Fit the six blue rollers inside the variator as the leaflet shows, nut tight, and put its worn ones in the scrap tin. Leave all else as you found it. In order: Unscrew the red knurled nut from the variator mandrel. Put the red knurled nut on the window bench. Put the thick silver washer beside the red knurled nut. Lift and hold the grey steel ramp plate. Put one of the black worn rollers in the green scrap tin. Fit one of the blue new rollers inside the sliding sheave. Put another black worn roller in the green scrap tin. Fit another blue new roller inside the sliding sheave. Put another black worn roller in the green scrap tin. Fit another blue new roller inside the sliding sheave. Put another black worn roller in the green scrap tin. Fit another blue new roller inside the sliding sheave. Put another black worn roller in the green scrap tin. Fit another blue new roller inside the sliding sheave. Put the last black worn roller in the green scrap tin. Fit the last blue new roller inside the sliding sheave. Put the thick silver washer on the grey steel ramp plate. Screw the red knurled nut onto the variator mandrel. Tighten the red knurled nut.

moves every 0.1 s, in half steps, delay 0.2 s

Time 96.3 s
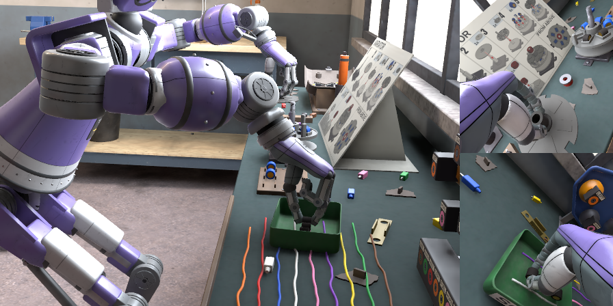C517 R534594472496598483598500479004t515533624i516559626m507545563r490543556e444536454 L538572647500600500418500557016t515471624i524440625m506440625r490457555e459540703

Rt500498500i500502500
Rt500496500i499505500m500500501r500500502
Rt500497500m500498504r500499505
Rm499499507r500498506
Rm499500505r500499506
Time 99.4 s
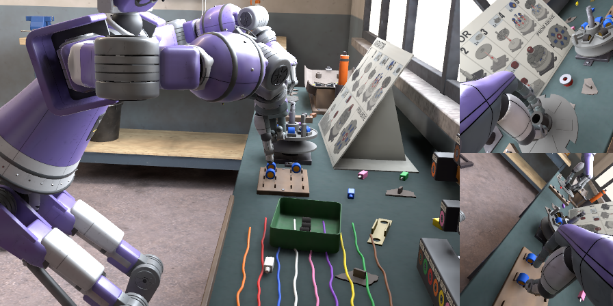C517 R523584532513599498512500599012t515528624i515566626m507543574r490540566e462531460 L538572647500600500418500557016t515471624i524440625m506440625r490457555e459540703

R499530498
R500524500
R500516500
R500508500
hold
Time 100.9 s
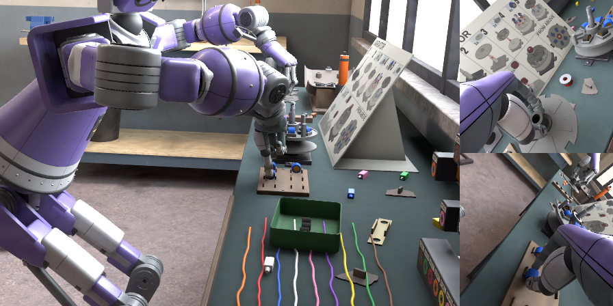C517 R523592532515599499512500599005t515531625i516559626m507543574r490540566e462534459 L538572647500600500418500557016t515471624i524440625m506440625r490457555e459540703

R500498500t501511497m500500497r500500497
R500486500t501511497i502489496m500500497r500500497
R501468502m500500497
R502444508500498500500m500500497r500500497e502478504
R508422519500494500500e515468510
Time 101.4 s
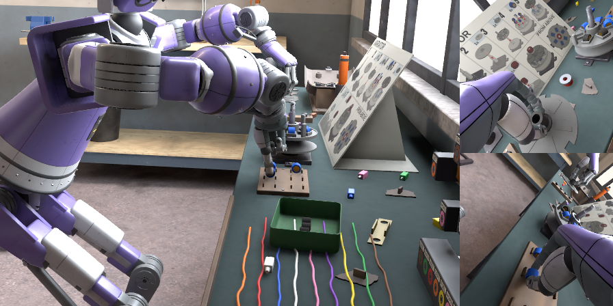C517 R523590532515599499512500599003t515533624i516558625m507544570r490540561e462533459 L538572647500600500418500557016t515471624i524440625m506440625r490457555e459540703

R521410543500484500500m500500497r500501497e545458528
R534408566501474502500e574458548
R542408582498468501500m500500497r500501498e587456564
R543416588498468501500e587456576
R545434596500468500500m500501498r500501499e589466588
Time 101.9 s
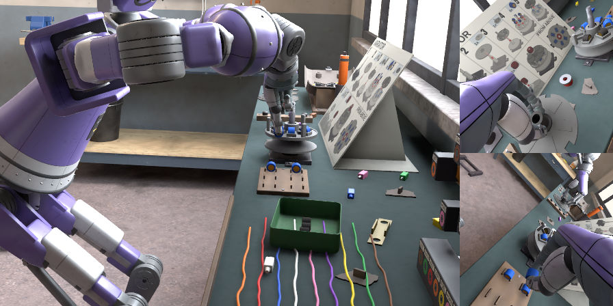C517 R528570542514599501498500600003t515532624i516558625m507544566r490541558e471525465 L538572647500600500418500557016t515471624i524440625m506440625r490457555e459540703

R550458600502470499500e583478594
R551484602500472500500e581494604
R549496599500474500500e572500607
R545512591500476500500e560510602
R535526572502480499500e542514582
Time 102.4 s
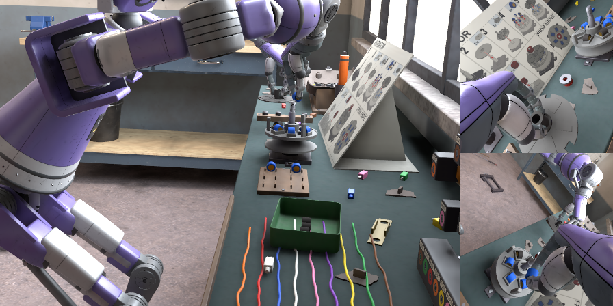C517 R540557568513599504471500596004t515533624i516558625m507545563r490542556e493518488 L538572647500600500418500557016t515471624i524440625m506440625r490457555e459540703

R521546543501488497500
R508560514
R502556499
R501542497
R500520500
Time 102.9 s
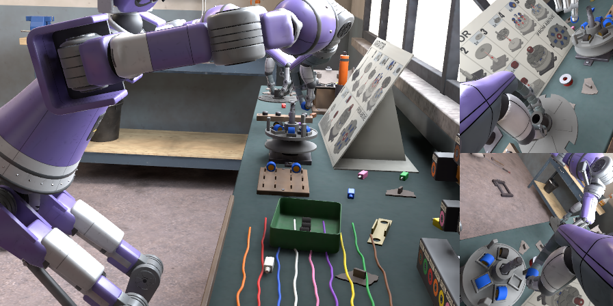C517 R547568580513599505460500591004t515533624i516558625m507545563r490542556e503522505 L538572647500600500418500557016t515471624i524440625m506440625r490457555e459540703

hold
R499500498 Lt503480494
hold
R500502500
R498510501
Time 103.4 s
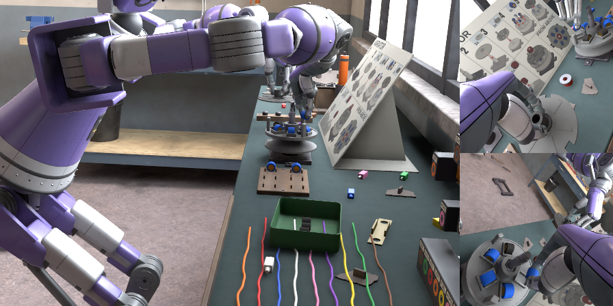C517 R547571580513599506460500592004t515533624i516558625m507545563r490542556e503526504 L538572647500600500418500557016t515471624i524440625m506440625r490457555e459540703

R499520503501502502500
R500524500
R500522500
R500520500
R498518501
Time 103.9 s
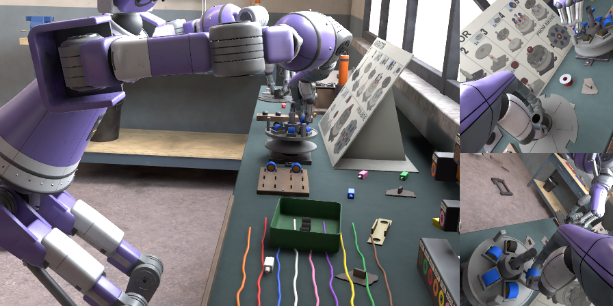C517 R547575581512599506461499592004t515533624i516558625m507545563r490542556e503528504 L538572647500600500418500557016t515471624i524440625m506440625r490457555e459540703

R500510500
Re501494502
R500500500 Le499494503
hold
hold
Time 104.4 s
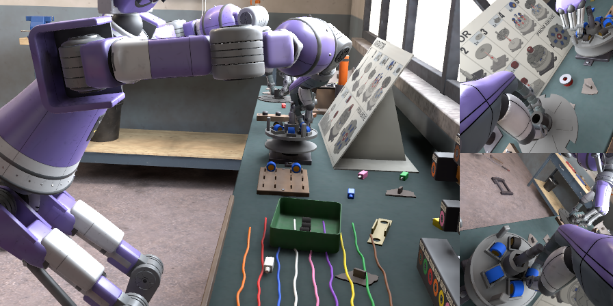C517 R547578581512599506461499592004t515532624i516557625m507545563r490542556e504529503 L538572647500600500418500557016t515471624i524440625m506440625r490457555e459540703

hold
Rt501509498i501492498
Rt500503499i500497499
Rt500499500i500501500
Rt500498500
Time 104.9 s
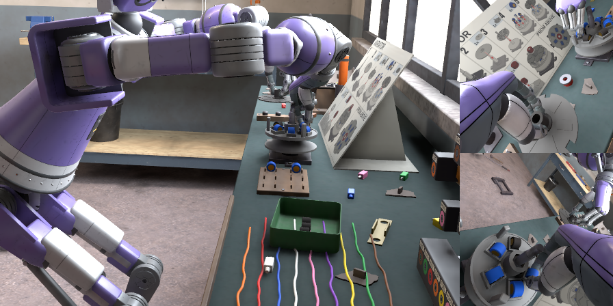C517 R547578581512599506461499592004t515532624i516558626m507545563r490542556e504528504 L538572647500600500418500557016t515471624i524440625m506440625r490457555e459539703

Rt500498500i500502500
Rt500498500i500502500
Rt500498500i500502500
Rt500499500i499503500m500500502r500499503
R500496500t500501500i499503500m500497504r500499505
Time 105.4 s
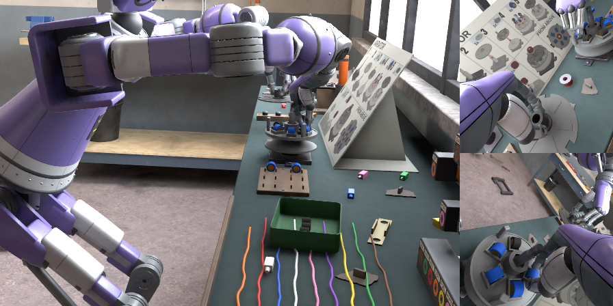C517 R547578581513599506461499592008t515529624i516560625m507545563r490542556e504528504 L538572647500600500418500557016t515471624i524440625m506440625r490457555e459539703

R500480500t500501500m500499507r500498506
R500460500m500500504r500499505
R498442501i500501500m500500503r500499504
R498434501m499500502r500500503
R498432501
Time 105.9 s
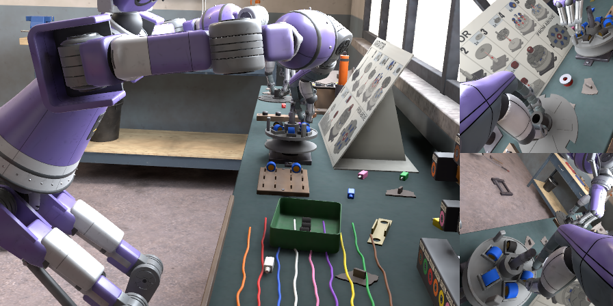C517 R547573581513599506461499592009t515529624i515564626m507544569r490540563e503527504 L538572647500600500418500557016t515471624i524440625m506440625r490457555e459539703

R496440502500504500500m500500502
R493462504499532498500m500500502e482462480
R491480505498566496500m500500502e465446457
R489492506500588496500m500500502e456430458
R489496508502594495500m500501502e452412478
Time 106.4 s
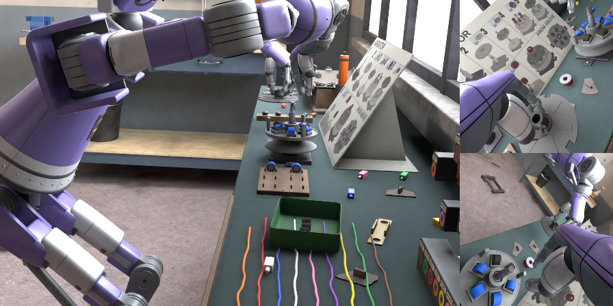C517 R546559581514599503475500597009t515529624i515565626m506543572r490540566e501519503 L538572647500600500418500557016t515471624i524440625m506440625r490457555e459539703

R490498510502594495500e448394510
R490498510500590496500e447384545
R489498508499586498500e458404561
R490498507499582498500e480446556
R493502508498584496500e507484551
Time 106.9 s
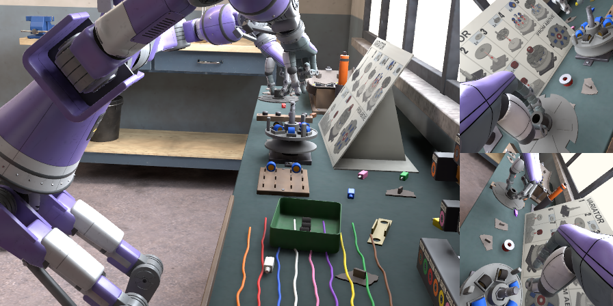C517 R544559583516598491546500589010t515529624i515565626m506544575r490540566e489495502 L538572647500600500418500557016t515471624i524440625m506440625r490457555e459540703

R494502510498590496500e529512553
R494502510496598497500e545534562
R495502507496602497500e554552573
R495510507496590500500e553564569
R494526506497556499500e545564544
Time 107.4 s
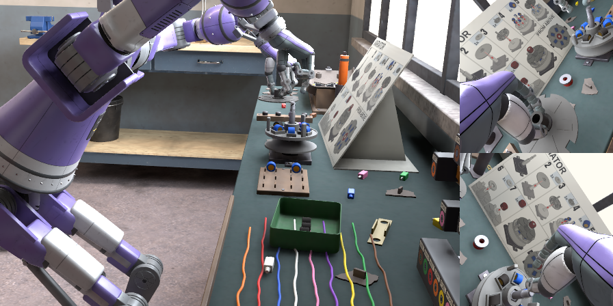C517 R541559584506598480595500531010t515529624i515565626m506544575r490540566e492491517 L538572647500600500418500557016t515471624i524440625m506440625r490457555e459539703

R493546504498522501500e533556519
R496558500
R497562499
R498560501
R498550501
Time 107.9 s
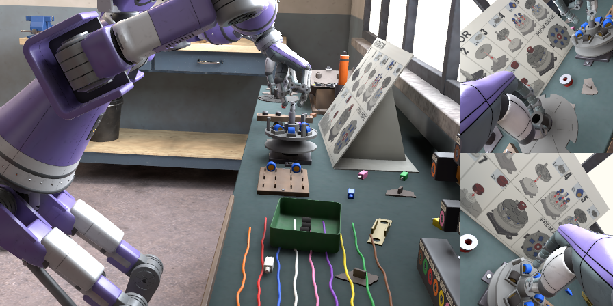C517 R540567585498597477599500488010t515529624i515565626m506544575r490540566e502505526 L538572647500600500418500557016t515471624i524440625m506440625r490457555e459539703

R500538500
R500522500 Lt501480493m500509496
R500512500
hold
hold
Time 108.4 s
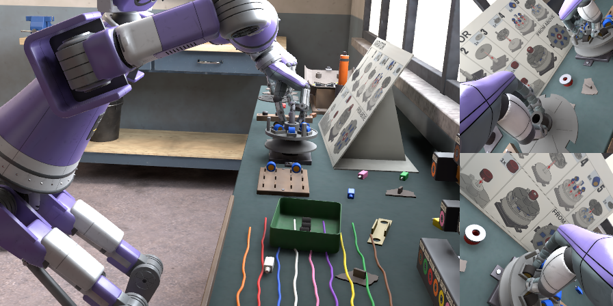C517 R540578585498597477599500488009t515529624i515564625m506544575r490540566e504511527 L538572647500600500418500557016t515470624i524440625m506440625r490457555e459539703

Rt500501500i500499500
Rt500505500i500495500
hold
Rt500504500i501495500
Rt500501500i500498500
Rt501505498i501494498m500500499r500500499
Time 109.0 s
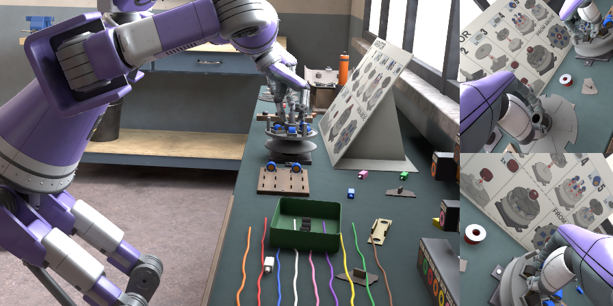C517 R540578585498597477599500488006t515532624i515561626m506544575r490540566e504512527 L538572647500600500418500557016t515470624i524440625m507440625r490457555e459539703

Rt501510497i501490497m500500497r500500497
Rt502512496i502489496
Rm500500497r500500497
R500492500i502489496m500500497r500500497
R500478500m500500497
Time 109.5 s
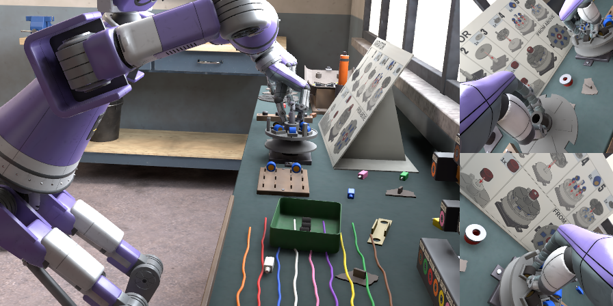C517 R540578585498597477599500488003t515534624i516559625m506544572r490540563e504512527 L538572647500600500418500557016t515470624i524440625m507440625r490457555e459539703

R500460500t501510497i502490497m500500497r500500497
R499446498t501507498i501493498m500500497e486468496
R499434498t500505499i500495499m500500497r500501498
R499428498 Lt503480494
R499434482
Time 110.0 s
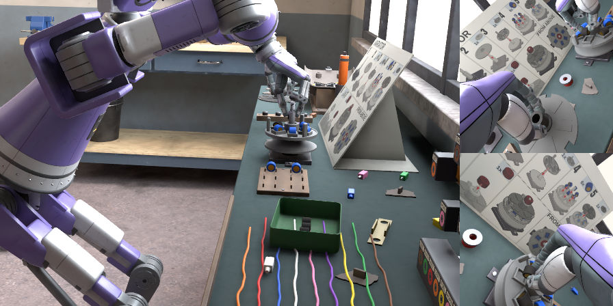C517 R540571585498597477599500489003t515534624i516559626m507544568r490541559e503508526 L538572647500600500418500557016t515470624i524440625m507440625r490457555e459539703

R500442462500502500500t501505499r500501501
R497462427e478480430
R496484393502502499500e472492399
R495502369502504499500e464506376
R493514362503504501500t501506498m500500501e460526372
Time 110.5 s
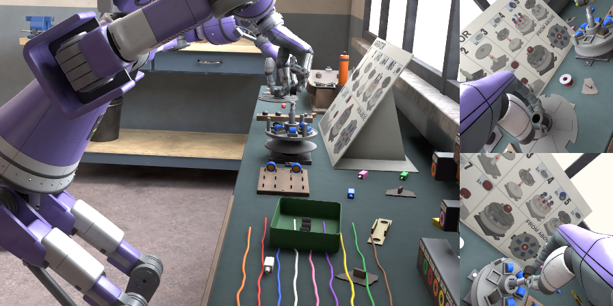C517 R539556578498597477599500488004t515533624i516559626m507544566r490542559e498501518 L538572647500600500418500557016t515470624i524440625m507440625r490457555e459539703

R494522367503504501500t500507498i501493498e458546377
R495526366t500508497i501492497m500500499r500500499e449554382
R495526366500504500500t501509498i502491497m500500498r500500498e436548391
R494528364500504500500t501510497i502490496m500500497e425546400
R494528364503504501500t502512497i502489496r500501498e416548409
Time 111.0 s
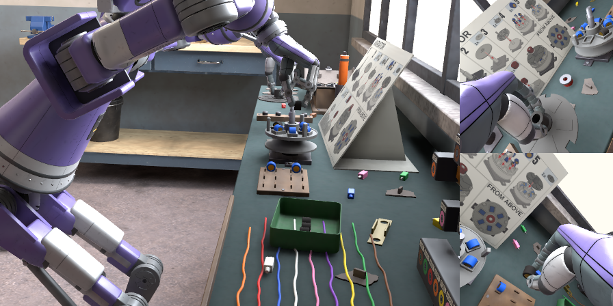C517 R538559543497598480599499485003t515533624i516559626m507544567r490542559e487509486 L538572647500600500418500557016t515470624i524440625m507440625r490457555e459539703

R495528366503504501500m500501498e410546419
R495526369500504500500e411546432
R494526367500504500500e413548445
R495528369502504499500e413548454
R494530367502504499500e416544464
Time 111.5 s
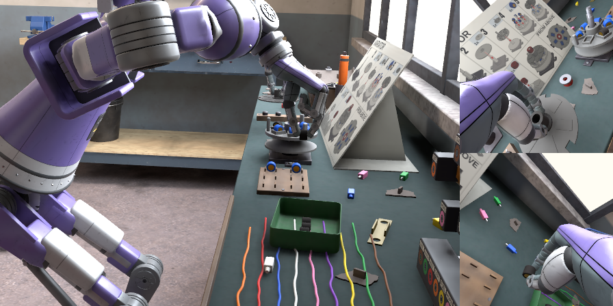C517 R537567508497598481598500482003t515534624i516559625m507545563r490543556e466521463 L538572647500600500418500557016t515470624i524440625m507440625r490457555e459540703

R494542389e435536476
R496558418500502500500
R498560451500502500500
R499546478t501511497i501490497
R499526494t501510497i501491497
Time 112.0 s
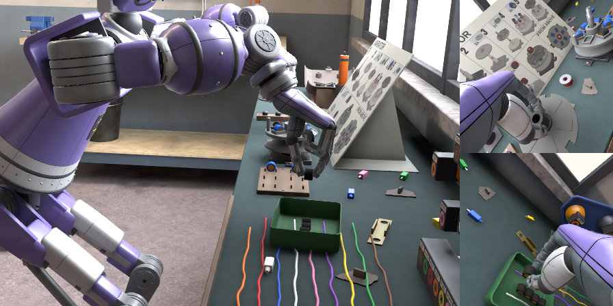C517 R535577478496598483598500479003t515534624i516559625m507545563r490543556e447532455 L538572647500600500418500557016t515470624i524440625m507440625r490457555e459539703

R500510500t501506498i501495498
Rt501505499i501495499m500499502r500499501
Rt500505499m500499503r500499502
hold
Rr500499502
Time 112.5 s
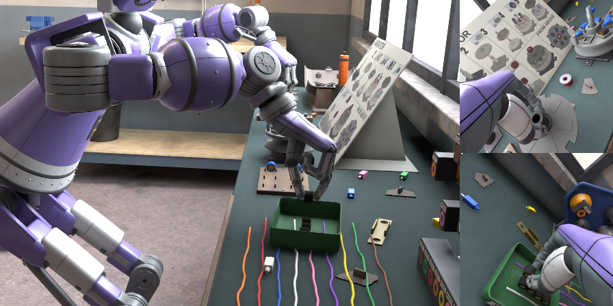C517 R535584475496598483598500479004t516534624i516560625m507545563r490543557e445534454 L538572647500600500418500557016t515470624i524440625m507440625r490457555e459539703

hold
hold
hold
R500514500
R500532500
R498542501502500499500 Lt503480493i497509497
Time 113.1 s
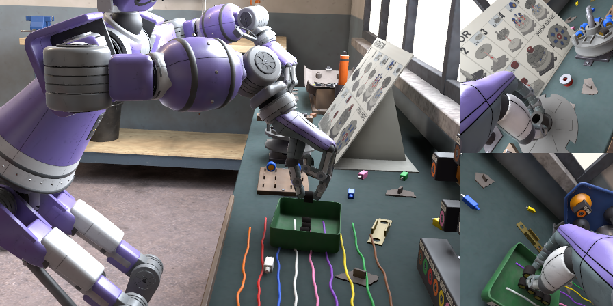C517 R535584475496598483598500479004t515533625i516560626m507544566r490541559e446534454 L538572647500600500418500557016t515470624i524440625m507440625r490457555e459539703

R500538500
R500530500
R500522500
hold
Lt500480494
